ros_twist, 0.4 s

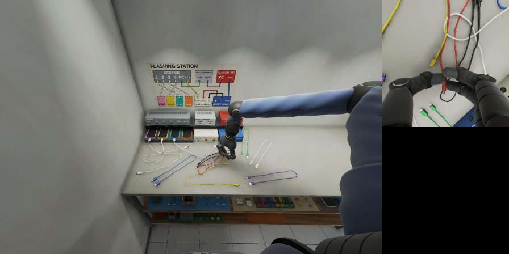R 639 -329 49, 0 0 -100, 92 39 0, 0, tips 0 -13 159, 15 4 160, -15 11 160. Base. Camera 141 -21 758, 75 -11 -65, -15 -99 0

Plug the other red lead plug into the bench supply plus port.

twist: {linear: {x: 0.099, y: 0.108, z: 0.016}, angular: {x: 0.01, y: 0.01, z: 1.25}}
gripper: {position: 0.000}
thumb: {thumb_x: 0.000, thumb_y: 0.000, thumb_z: 0.000}
index: {index_x: 0.000, index_y: 0.000, index_z: 0.000}
middle: {middle_x: 0.000, middle_y: 0.000, middle_z: 0.000}
cmd_vel: {linear: {x: 0.000, y: 0.000}, angular: {z: 0.000}}
